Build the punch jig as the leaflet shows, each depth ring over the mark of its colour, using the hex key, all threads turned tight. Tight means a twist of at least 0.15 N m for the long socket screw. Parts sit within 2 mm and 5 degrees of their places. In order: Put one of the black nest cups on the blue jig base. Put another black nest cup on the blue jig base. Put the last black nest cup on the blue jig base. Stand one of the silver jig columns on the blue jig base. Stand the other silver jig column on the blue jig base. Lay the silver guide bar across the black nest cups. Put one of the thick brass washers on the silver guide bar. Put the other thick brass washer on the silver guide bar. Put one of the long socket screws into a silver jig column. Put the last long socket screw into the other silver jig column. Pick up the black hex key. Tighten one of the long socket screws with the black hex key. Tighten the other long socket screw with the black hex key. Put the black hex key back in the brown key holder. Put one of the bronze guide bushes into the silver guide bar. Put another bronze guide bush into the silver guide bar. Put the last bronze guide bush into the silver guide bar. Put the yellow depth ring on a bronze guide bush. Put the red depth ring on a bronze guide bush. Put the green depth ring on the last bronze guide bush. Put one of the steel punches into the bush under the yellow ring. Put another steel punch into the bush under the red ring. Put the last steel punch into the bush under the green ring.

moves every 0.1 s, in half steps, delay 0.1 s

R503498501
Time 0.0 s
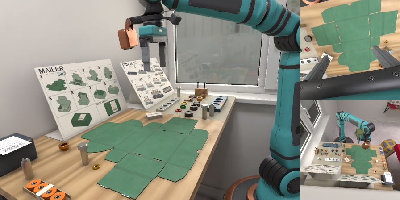C516 R504518406500600500454500411110

E510498
E535494
E570488
E602482
E621478
E620478
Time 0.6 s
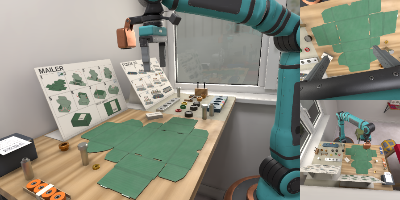C516 R504518406500600500454500411110

E599482
E564489
hold
hold
hold
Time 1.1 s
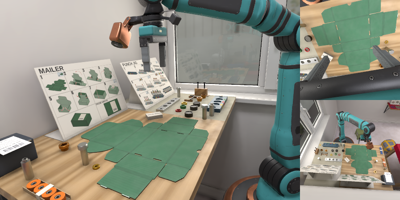C516 R504518406500600500455500411110

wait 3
E499500
E486500
E461501
E427503
E393504
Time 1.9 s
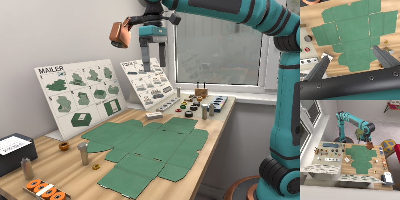C516 R504518406500600500454500411110

E365505
E346505
E337506
E340506
E352505
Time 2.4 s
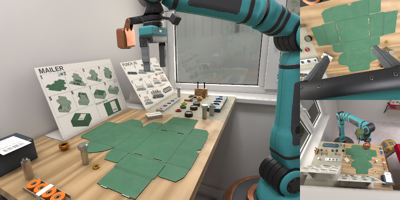C516 R504518406500600500454500411110

E375504
E407503
E443502
hold
hold
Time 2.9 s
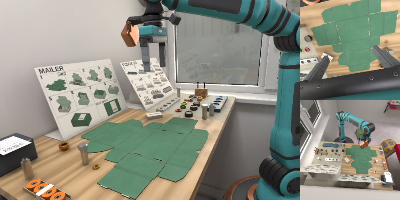C516 R504518406500600500454500411110

hold
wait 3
E502501
E518510
E547527
E583547
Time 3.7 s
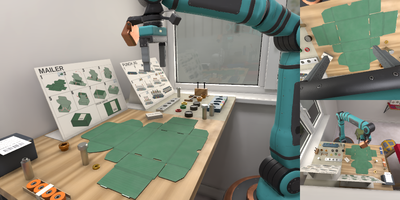C516 R504518406500600500454500411110

E614565
E631574
E630573
E610562
E576543
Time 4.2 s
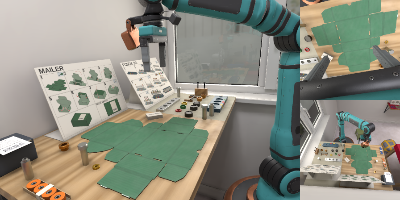C516 R504518406500600500455500411110

hold
hold
hold
hold
hold
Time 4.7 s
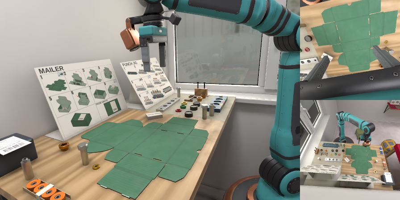C516 R504518406500600500455500411110

hold
R509494509500506500500
R517494520500516500500
R531514542500534500500
R546540564500552500460
R559568584501568502460
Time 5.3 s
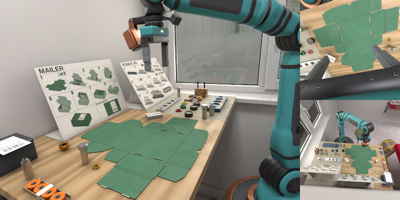C516 R506519409500600500446500416110

R569586596501578502460
R573594603501584502500
R575598606500588500500
R576598607500588500500
R577600608500588500500
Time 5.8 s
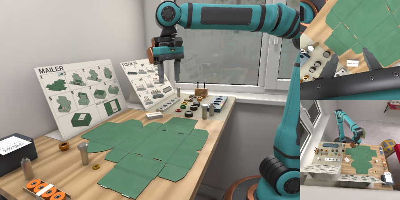C516 R519536427500600499412500453062

R577600607502588501500
R576600609503590499500
R576600609502590498500
R576598606502588498500
R572594599502582500500
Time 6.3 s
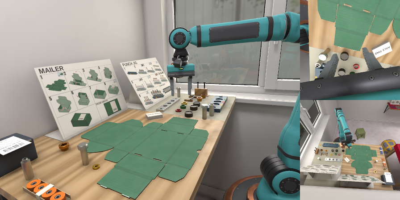C516 R533555448500600499400500510062

R565586589504574499500
R547574566504554499500
R531562542502534499500
R515540522
hold
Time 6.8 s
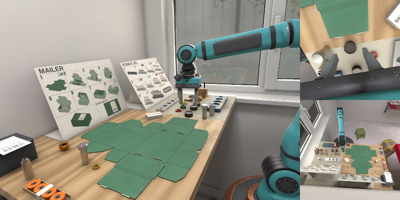C516 R542570461500600499412500548062

R504506503
hold
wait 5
R503496498
hold
hold
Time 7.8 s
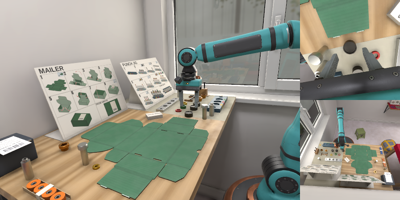C516 R543572462500600500413500549062

R501510497500502500500
R500524496
R500536496
R500542496
R499540498
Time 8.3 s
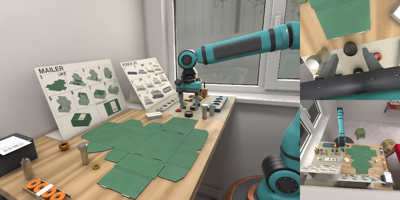C516 R543576462500600500413500550062

R502536499
R502524499
R502512499
hold
hold
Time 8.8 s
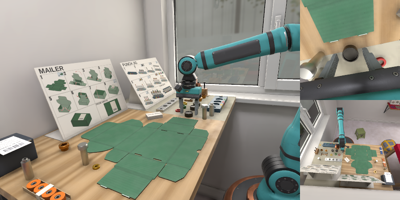C516 R543581462500600500413500550062

R502500499500500500460
R502500499500500500460
R502498499500500500460
R502498499500500500490
R502498499500500500490
R502498499500500500490
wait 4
R502478499
R505458501
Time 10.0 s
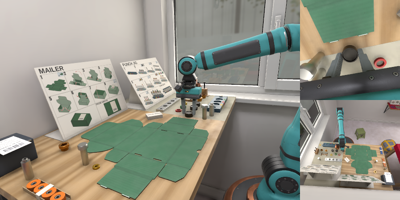C516 R543581461500600500413500550040

R525438516
R553432532
R589444555
R621464574
R640484584
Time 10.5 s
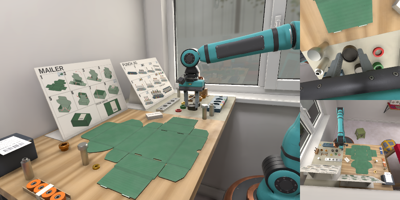C516 R548573465500600499413500550040

R647494588
R646498587
R638500584503500498500
R611512565
R577526546
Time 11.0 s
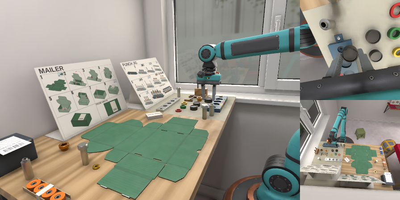C516 R571571480499600499413500550040

R543526523
hold
R509508504
hold
hold
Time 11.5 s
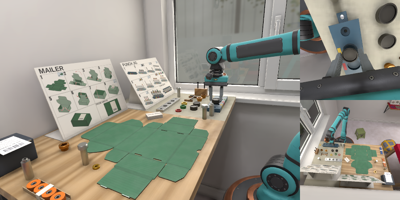C516 R584575487500600500413500550040

hold
R500502500
R499506498
R497512499
R499514498
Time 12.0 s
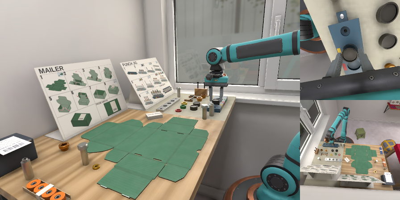C516 R584575487500600500413500550040

R500516500
R502516499
hold
R502506499
hold
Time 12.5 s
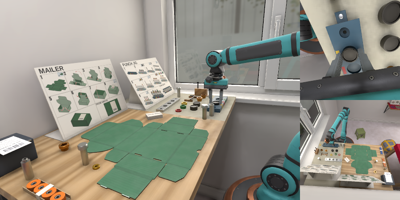C516 R583579487500600500413500550040

hold
R502502499500500500515
hold
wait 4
R500482500
R497466502
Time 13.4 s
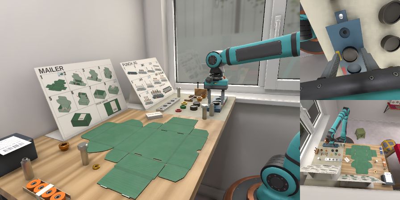C516 R583579487500600500413500550055

R483448510
R462442522
R431452540
R407466555
R397482561
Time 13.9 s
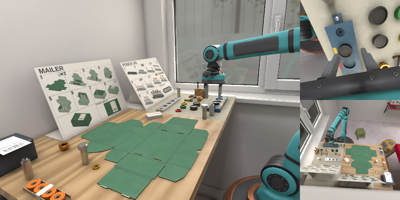C516 R579571489500600500413500550055

R402494558498500501508
R427508542
R455518526
R478518510501500502500
hold
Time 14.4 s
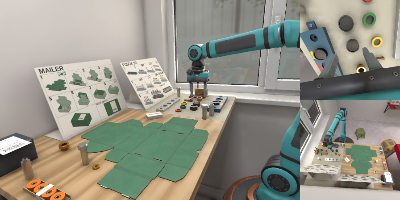C516 R563570499501600499413501550063

hold
R500500500
hold
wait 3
R502510499
R501524497
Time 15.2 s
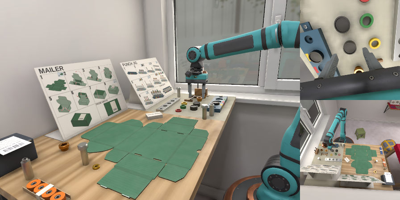C516 R561572500500600500413500550063

R501538497
R501544497
R501542497
R503538498
R502524499
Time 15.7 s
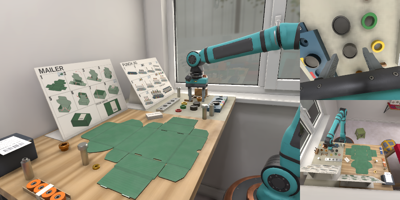C516 R561578500500600500413500550063

hold
hold
hold
R502498499500500500460
R502498499500500500460
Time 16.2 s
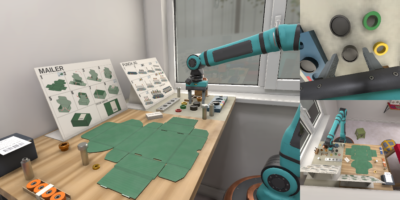C516 R561582500500600500413500550063

R502498499500500500460
R502498499500500500461
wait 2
R502478499
R503456498
R521426497
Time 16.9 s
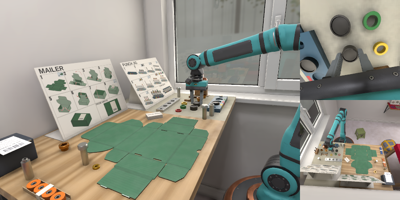C516 R561581500500600500413500550040

R548410495
R591420494
R627448492
R643484492
R637514493
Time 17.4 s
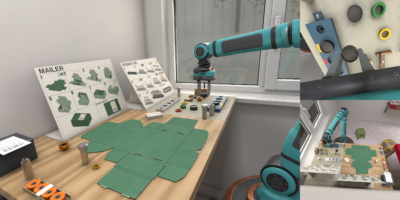C516 R571568499500600500413500550040

R601536495
R563546496
R530538496
hold
R506508499
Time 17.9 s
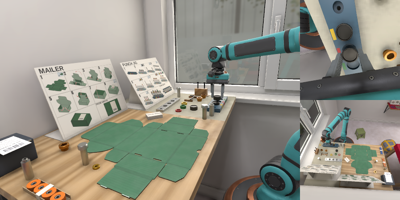C516 R590574498500600500413500550040

hold
hold
hold
R502502499
R500508500
R500512500
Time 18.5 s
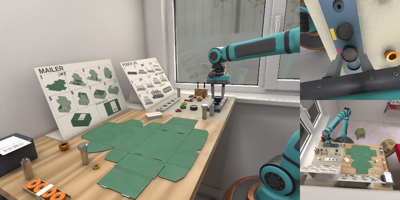C516 R590575498500600500413500550040

R500514500
R502516499
R502514499
R502512499
hold
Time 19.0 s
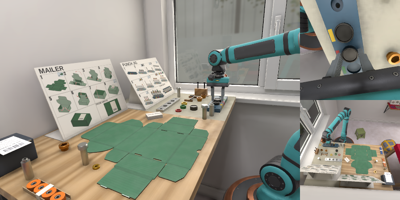C516 R590578498500600500413500550040

hold
R502502499500500500515
hold
hold
hold
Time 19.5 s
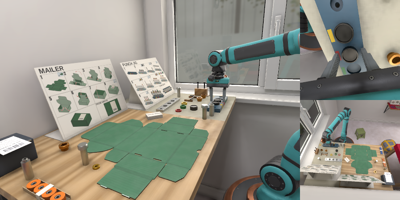C516 R590579498500600500413500550055

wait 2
R501476497
R493456495
R463442484
R426442471
R385456456
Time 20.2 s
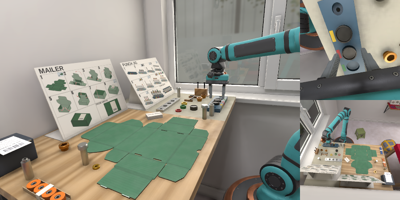C516 R587574497500600500413500550055

R358470445500500500493
R346484441
R352492442
R381506453
R418520466
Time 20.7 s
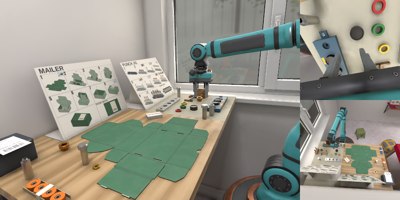C516 R562569488501600501413501550048

R457522481
hold
hold
hold
hold
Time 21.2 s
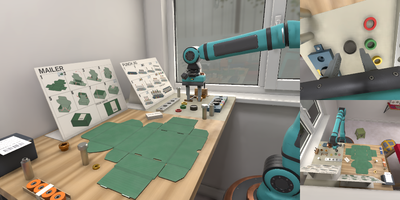C516 R554572485501600500413500550048

R501512497
R501524497498498501500
R501538497
R500544500
R500542500
R502538499
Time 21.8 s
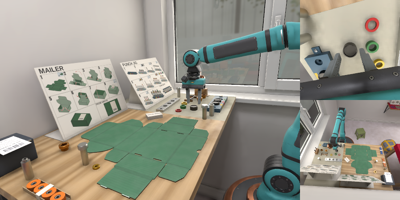C516 R554577485500600499413500549048

R502526499
hold
hold
hold
R502498499501500502460
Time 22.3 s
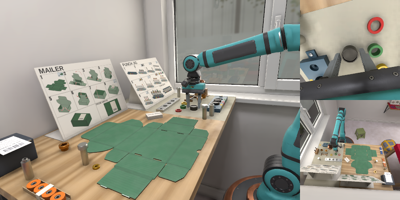C516 R554582485500600499413500549048

R502498499501500502460
R502498499501500502461
R502498499500500500500
hold
hold
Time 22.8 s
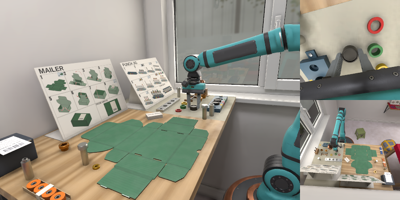C516 R554582485500600500413500549039

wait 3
R502480499
R504460500
R516430507
R533412518
R566420536
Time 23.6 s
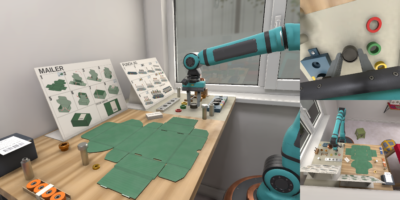C516 R554579485500600499413500549039

R599442554
R623468568
R637484577
R642494581
R642500581
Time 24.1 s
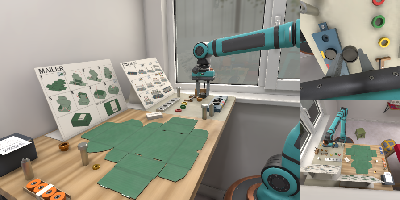C516 R571567495499600499413500549039

R631514573
R613526563
R582540543
R551544526
R525536511
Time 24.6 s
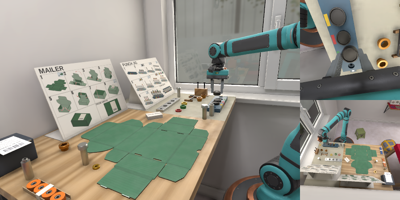C516 R593570508499600499413500549039

hold
R504508500
hold
hold
hold
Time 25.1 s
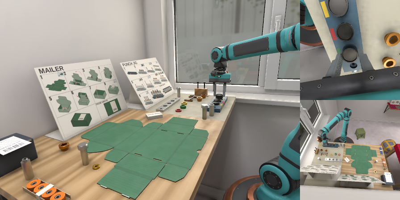C516 R596575510500600500413500549039

R502502499
R501508497
R499512498
R499514498
R502514499
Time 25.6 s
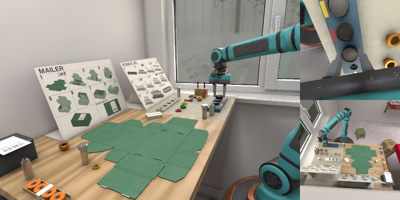C516 R596577509500600499413500549039

R502514499
R502510499
hold
hold
hold
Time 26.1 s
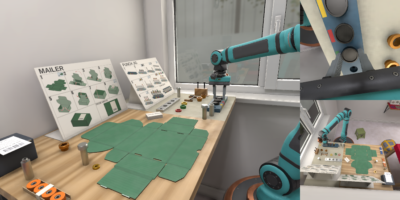C516 R596579509500600500413500549039

hold
R502500499500500500515
hold
hold
hold
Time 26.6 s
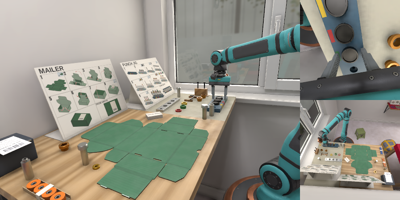C516 R596579509500600500413500549054

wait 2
R501480497
R498462492
R485448465
R466444432
R449446398
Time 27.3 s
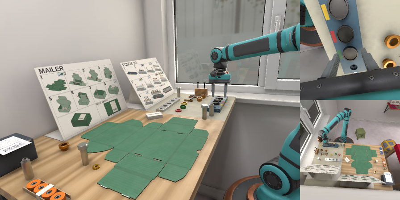C516 R595574507500600500413500549054

R437450375500500500490
R431454365
R429456361
R429458361
R430458365
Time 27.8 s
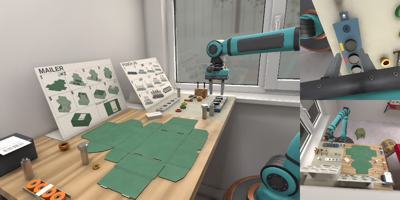C516 R583565485501600501413500549044

R433460370
R437462377
R448480401
R464502428
R479514459
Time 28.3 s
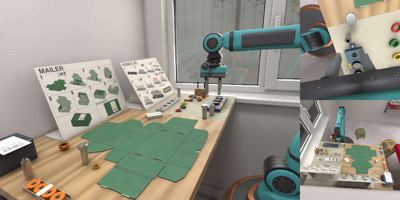C516 R571559462500600501413500549044

hold
hold
hold
hold
R502512499
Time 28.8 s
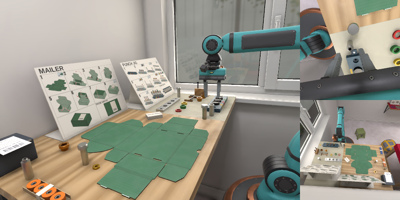C516 R569561458500600500413500549044

R502528499500502500500
R502542499
R500548500
R502550499
R500548500
